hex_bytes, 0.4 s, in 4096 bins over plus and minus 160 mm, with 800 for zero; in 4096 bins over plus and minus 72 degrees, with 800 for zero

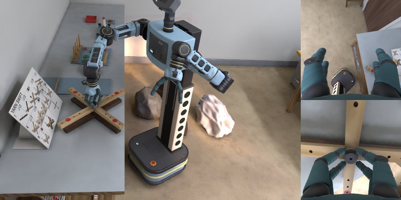R -266 1090 1341, 0 100 0, 59 0 80, 25, tips 19 -21 131, 19 20 131, -19 20 131, -19 -20 131. L 132 760 1012, -21 88 -43, -98 -16 15, 112, tips 19 66 131, 19 -66 131, -19 -66 131, -19 66 131. Base. Camera 1196, 5 61 79, 100 -7 0

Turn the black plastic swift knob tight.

7FB800809800800800DC980083D8018007CE7FF8007C5801800840801800800800800800800000800800800800800800800800800800800800800800800
